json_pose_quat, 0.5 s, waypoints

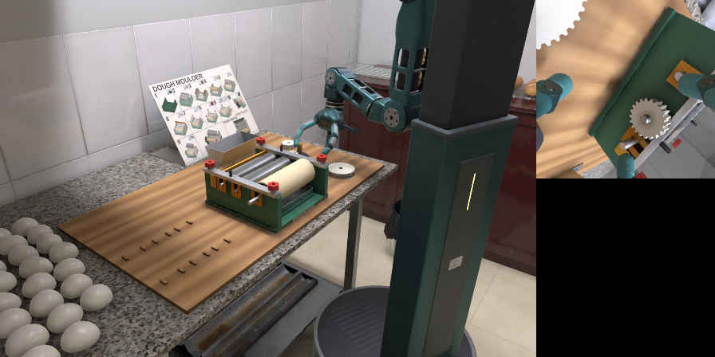R 288 147 102, -31 67 -68, -29 61 74, 103, tips 0 -60 152, 52 30 153, -52 30 153. Base. Camera -788 871 644, 80 -41 -44, -47 -89 -1
{"arm": {"position": [0.288, 0.147, 0.102], "rotation": [0.083, 0.200, -0.893, -0.394], "gripper": 0.103, "thumb": [0.000, -0.060, 0.152], "index": [0.052, 0.030, 0.153], "middle": [-0.052, 0.030, 0.153]}, "base": [0.000, 0.000, 0.000]}

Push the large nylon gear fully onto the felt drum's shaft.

{"arm": {"position": [0.274, 0.076, 0.074], "rotation": [0.020, 0.205, -0.974, -0.095], "gripper": 0.104, "thumb": [0.000, -0.061, 0.152], "index": [0.052, 0.030, 0.152], "middle": [-0.053, 0.030, 0.152]}}
